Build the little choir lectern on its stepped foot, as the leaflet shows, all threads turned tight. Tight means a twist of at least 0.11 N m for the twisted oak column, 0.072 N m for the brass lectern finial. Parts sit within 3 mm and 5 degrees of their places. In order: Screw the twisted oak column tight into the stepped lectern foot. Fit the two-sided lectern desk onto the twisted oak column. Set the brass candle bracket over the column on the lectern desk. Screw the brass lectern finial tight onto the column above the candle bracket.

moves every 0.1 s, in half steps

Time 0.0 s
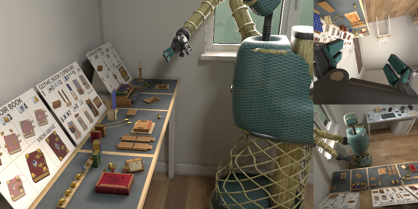C522 R522599672476530407584459465112e615518791

hold
B498500504
B491500516
B482500531
R503498494 B475499546
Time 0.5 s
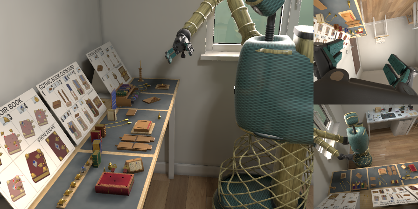C522 R526599663482529406586459471112e613519789

B468498558
B463498566
B461498569
R502498499 B460497571
B461497568
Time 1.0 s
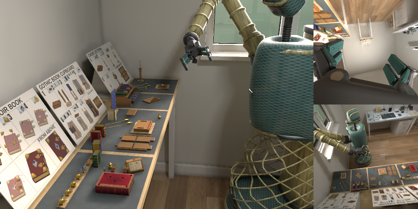C522 R546599632504530405591459491112e600518772

B465498559
B471499549
B479499537
R497502501 B487499522
B495500510
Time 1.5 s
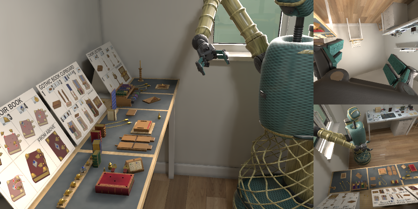C522 R565599612520530407591459506112e595518760

R500500504 B501500508
B504500516
B506500528
R500500496 B508500539
B509500548
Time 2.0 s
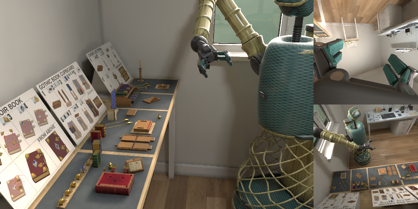C522 R567599600528530409590459515112e585519753

R499500497 B510500555
B512500563
B514501570
R500502497 B514501575
B515501577
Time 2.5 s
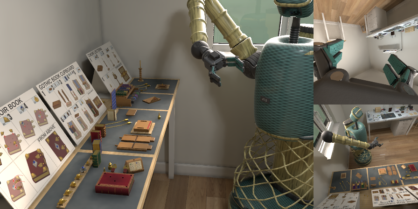C522 R577599570550530419583459537112e558519723

R504498499 B515501579
B515501581
B515501581
B515501578
B515501575
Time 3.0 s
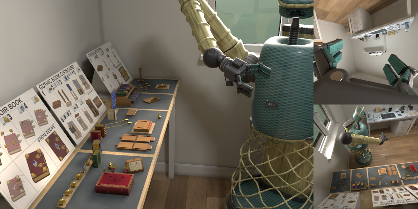C522 R600599539572530437569459560112e536518680

R500500500 B514501570
B512501564
B511500557
B509500548
B507500539
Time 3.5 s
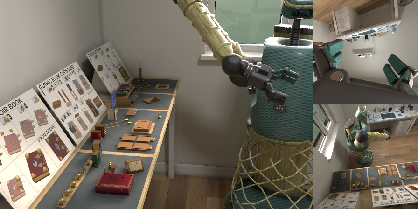C522 R620599522584530454554459573112e528518643

R498498502 B506500530
B504500520
hold
R500500502 B505500501
B513500499
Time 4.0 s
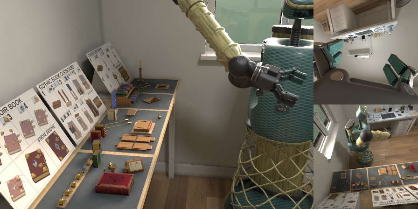C522 R625598518586530458551460576112e527519632

B522500500
B532500500
B541500500
B550500500
B557500501
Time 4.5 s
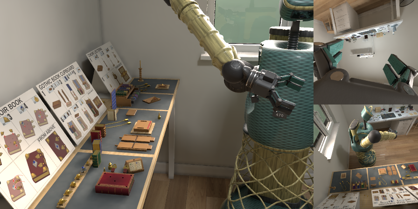C522 R615599499586530458551459576112e518519616

B562500501
B566500500
B568500500
B569500500
B567500500
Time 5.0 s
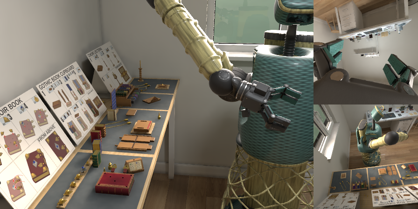C522 R598599466586530458551459576112e502519584

B564500500
B560500500
B554500500
R500500500 B546500500
B538500500
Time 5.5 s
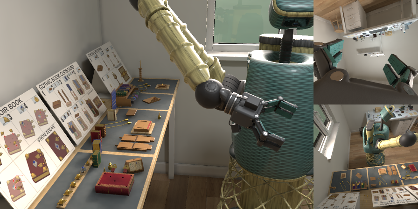C522 R585599441586530458551459576112e488519557

B528500500
B518500500
hold
B501500496
B499500490
